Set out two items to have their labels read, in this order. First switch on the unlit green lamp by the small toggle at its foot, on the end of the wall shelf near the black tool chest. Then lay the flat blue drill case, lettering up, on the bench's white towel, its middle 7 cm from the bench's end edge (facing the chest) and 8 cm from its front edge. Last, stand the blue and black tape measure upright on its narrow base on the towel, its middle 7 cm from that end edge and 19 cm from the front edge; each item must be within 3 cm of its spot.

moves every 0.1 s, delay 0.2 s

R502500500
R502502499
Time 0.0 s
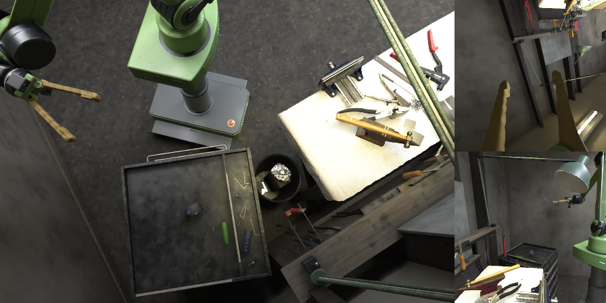C578 R415672304588507452548494587096e451600413

R501509499e489511492
R501517499e489520493
R502523499e489525492
R502525499e488524491
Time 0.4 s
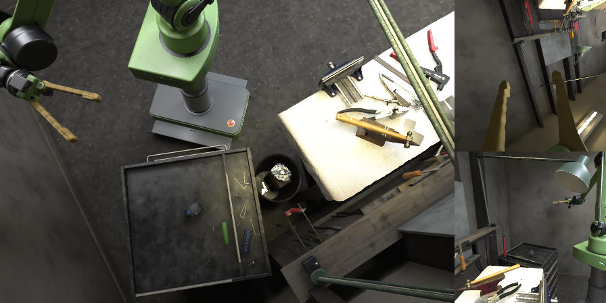C578 R415676304588507452548493587096e451604413

R501524499e488523492
R501519499e490522494
R502510500e493518496
hold
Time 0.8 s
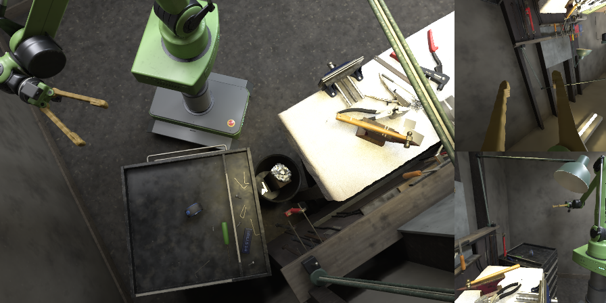C578 R415686304588507452548493587096e450613412

hold
hold
hold
R503500498500500500460
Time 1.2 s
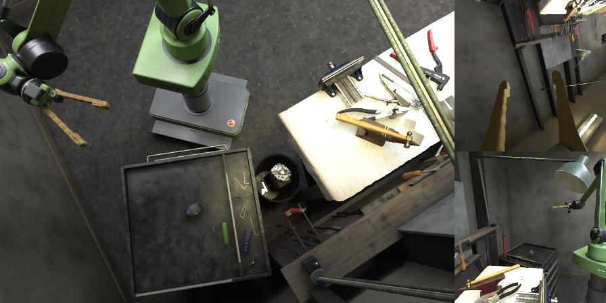C578 R415687304588507452548493587096e451615413

R512500494500500501460
R524501489499499502460
R538502484495497504460
R545503479492494507460
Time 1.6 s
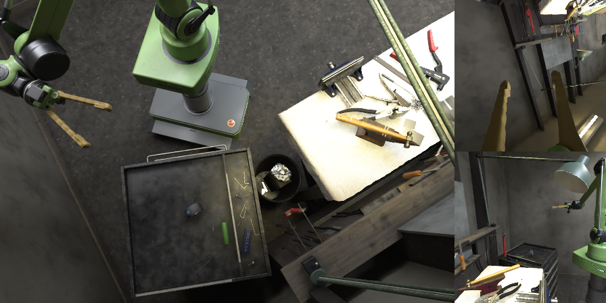C578 R422687301588508453547496588083e453615414

R545503479490492510460
R542503482489492511460
R537502484487491512460
R535502485487491512460
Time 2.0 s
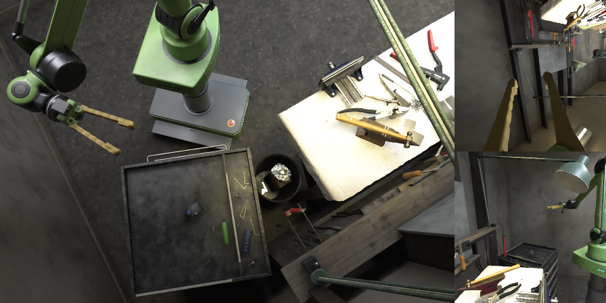C578 R439688293591514462536515592047e455615414

R533503485487491512460
R533503486487491512467
R533502485487491512500
R532503485487491512500
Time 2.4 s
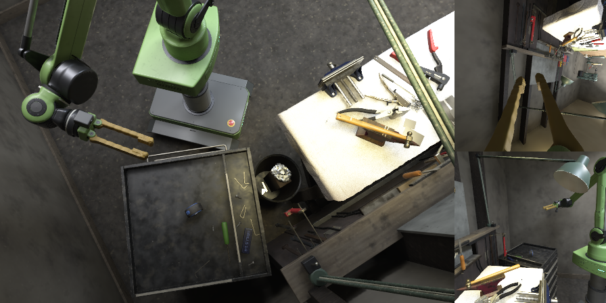C578 R453689287593524471518538591011e456615414

R532503486488491512500
R532503486488491512500
R533502485487491512500
R533503485487491512500
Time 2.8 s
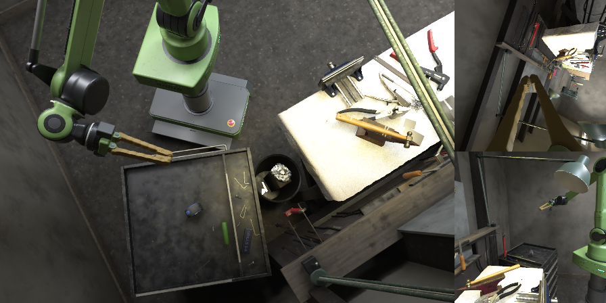C578 R465691282591535478500553585000e457615413

R532503485487491512500
R532503485487491512500
R532502485487491512500
R532503486487491512500
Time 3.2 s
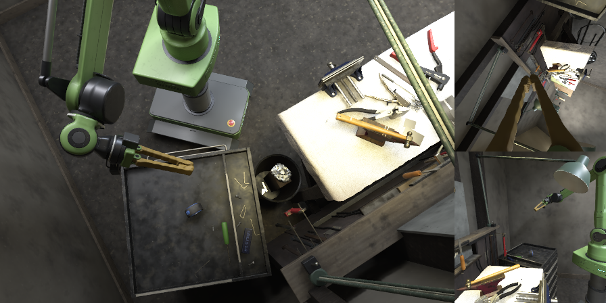C578 R478692275587547483478566572000e458615412

R532503486488491512500
R532503485488491511500
R532502485487491511500
R532503485487492512500
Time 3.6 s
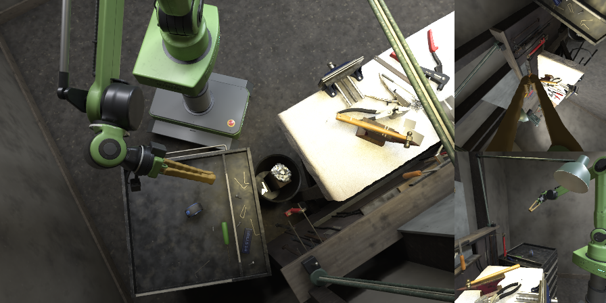C578 R493693268578560485454572552000e459615410

R532502486487492512500
R531502485487491512500
R530502485487491511500
R529502485487491511500
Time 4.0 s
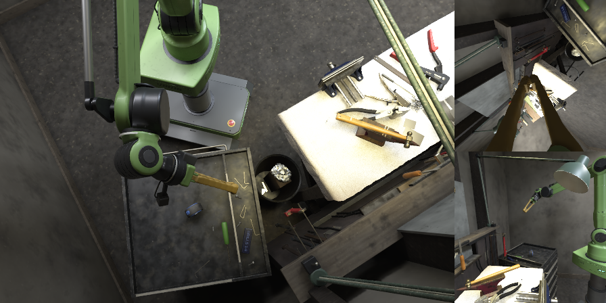C578 R505694263570570483438571534000e460615408

R527501486487491511500
R524499487487491511500
R520498488487491511500
R514496490487491510500
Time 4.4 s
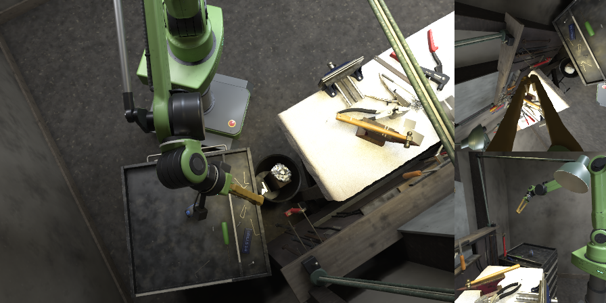C578 R522697255559578479422562512000e462616406

R514496489486491510500
R529501486487491511500
R536503484487491512500
R535503484487490512500
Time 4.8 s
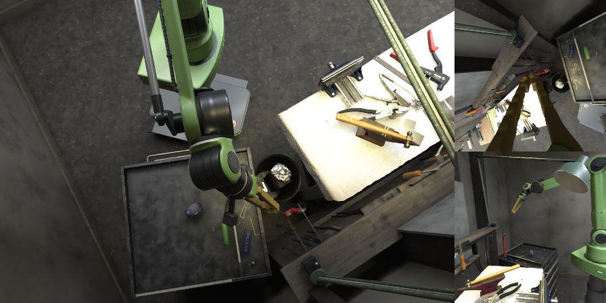C578 R532696249548583470412546487000e464616404

R530502485487490511500
R522500486487491511500
R523501485487491511500
R532505483487491511500
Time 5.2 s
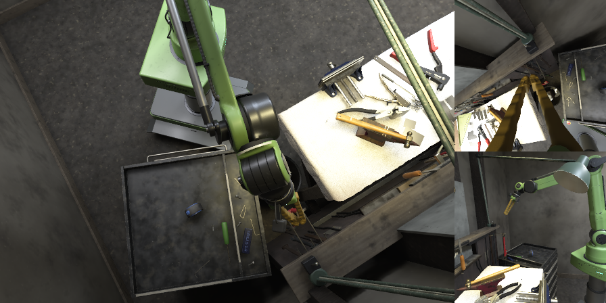C578 R545697242538584461409526468000e468617399

R536510478487491511500
R535512475488492510500
R535518473491494508500
R534524472495496505500
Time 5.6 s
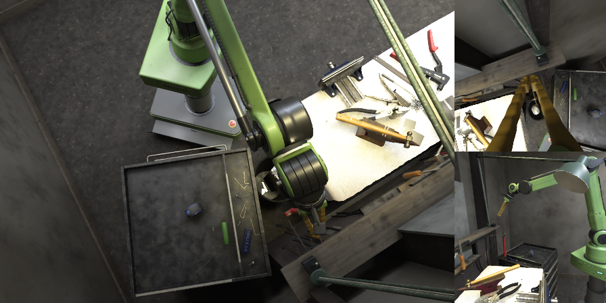C578 R559701234530582451411506455000e475619391

R521523477
R509520483499499500500
R503511492
hold
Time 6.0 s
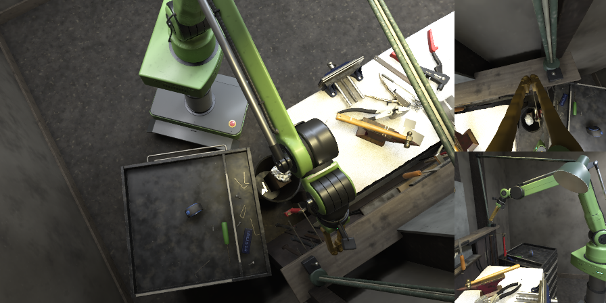C578 R569711224528581449413500451000e482624379

R498499500
hold
hold
hold
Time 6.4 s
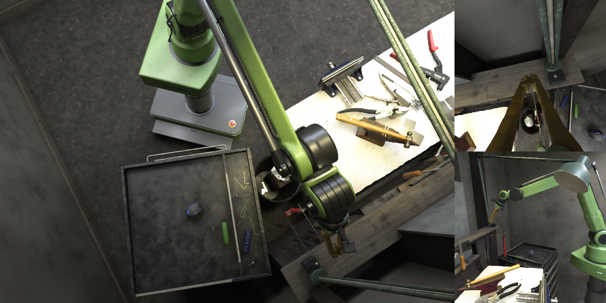C578 R570712223529581449413500451000e483624378

R498498501
R497497501
hold
hold
hold
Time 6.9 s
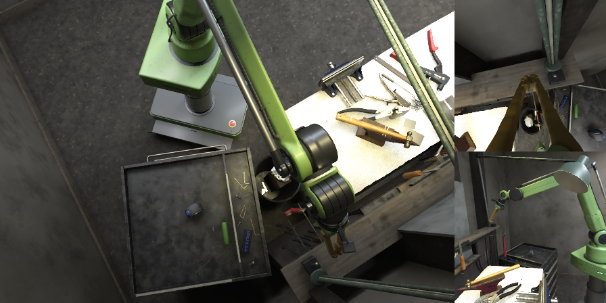C578 R569712223529581449413500451000e482624379

hold
R495505495
R491510489500500499500
R488512486
R486509487
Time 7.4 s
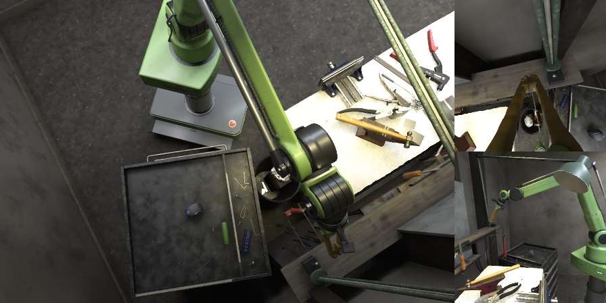C578 R568714221529581449413500451000e483625377

R486505490
R486502492
R487499494
R489499495499501500500
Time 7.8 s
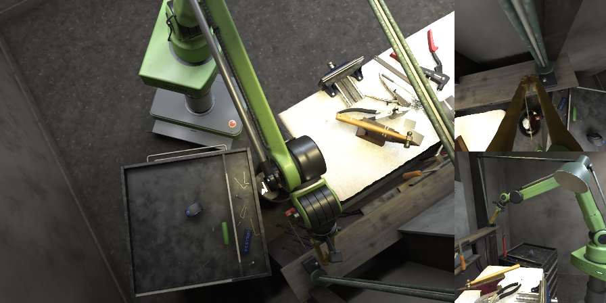C578 R563717217529581449413501451000e482626374

R491500495
R495499498500500500500
hold
hold
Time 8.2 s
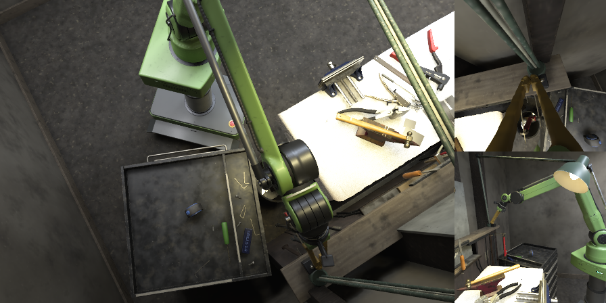C578 R560717215529580448413500451000e481626374

R494495510
R489491521
R482485535500501500500
R477484542500502500500
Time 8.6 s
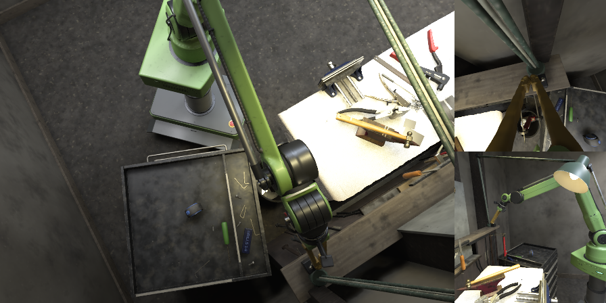C578 R558715219529580448413500451000e479624378

R472488547500504500500
R469494548501507500500
R467507543501509500500
R465520538501510500500
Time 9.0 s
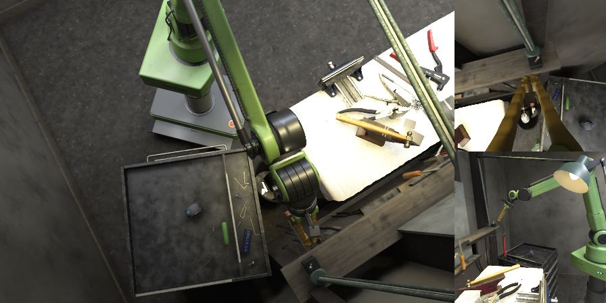C578 R547711238526580446410500457000e471617397

R466534527502510501500
R469544517502510501540
R473550507502510501540
R474552503502510501540
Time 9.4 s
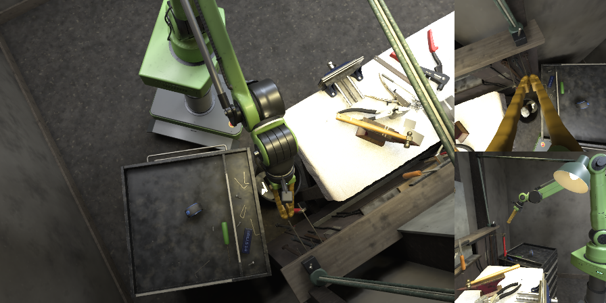C578 R536721250519581444405501469000e467616406

R476552501502510501540
R477553500502510500537
R477553500502510500500
R476553499502510501500
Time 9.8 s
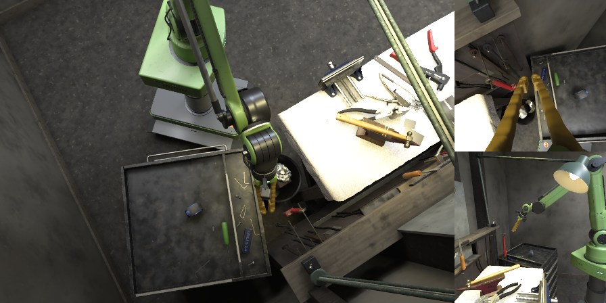C578 R525744251510581443402500483017e471618396

R478553499502510501500
R479553499502510501500
R482554497502510500500
R486555495502510500500
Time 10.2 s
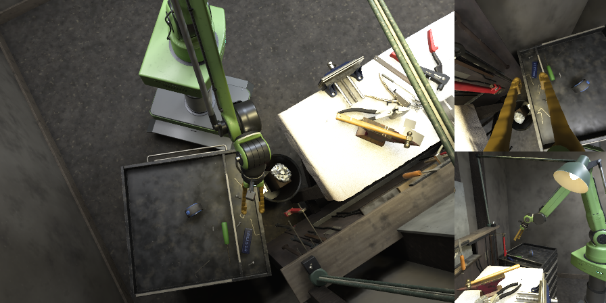C578 R515770251501582443400500499042e476623379

R492555491502510500500
R499553487502509500500
R510548482502507500500
R519541480502504501500
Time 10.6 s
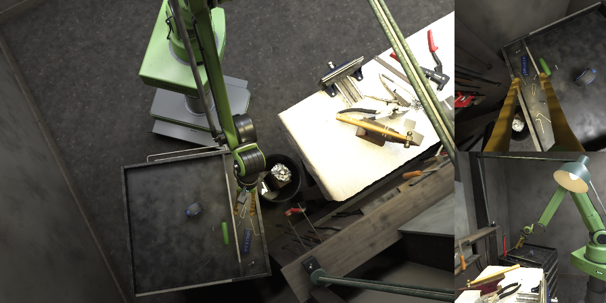C578 R512791248494583444401501511042e485635358

R520529482
R515519486501501500500
R508508493
hold
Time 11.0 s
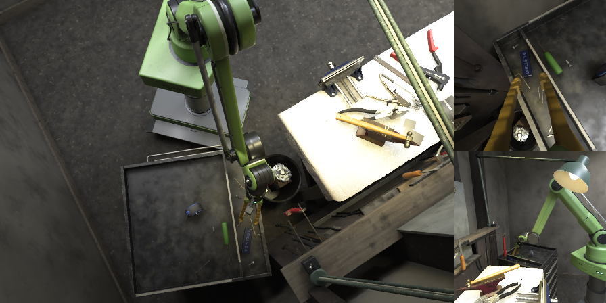C578 R519807240490583446401500517042e493646345

R499499500
hold
hold
hold
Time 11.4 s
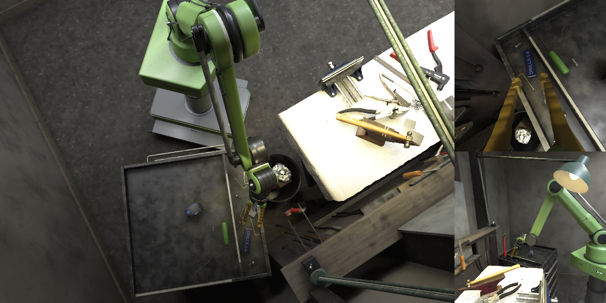C578 R520808239490584446402500517042e494647344

R498507495
R497515490
R496519488
R496518489499501500500
